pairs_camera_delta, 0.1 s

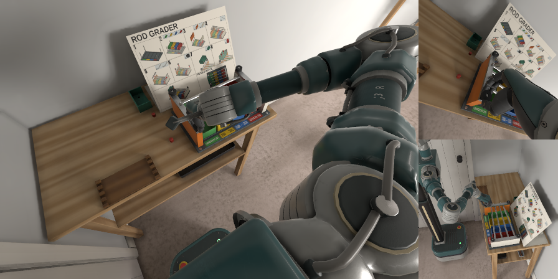R -40 -46 610, 0 52 86, -43 -77 47, 20, tips 12 29 124, 23 64 125, 5 63 125, -10 42 56, -22 42 51. Base. Head -32 59. Camera 629, 0 -52 -85

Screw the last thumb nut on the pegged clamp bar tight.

position x=-1 y=-2 z=+0 rotation rx=+0.2 ry=+0.1 rz=+0.2 grip=-15 thumb thumb_x=+5 thumb_y=+32 thumb_z=-13 index index_x=-2 index_y=-11 index_z=-4 middle middle_x=+0 middle_y=-14 middle_z=-7 ring ring_x=+0 ring_y=+0 ring_z=+0 little little_x=+0 little_y=+0 little_z=+0 | base forward=+0 left=+0 turn_left=+0.0
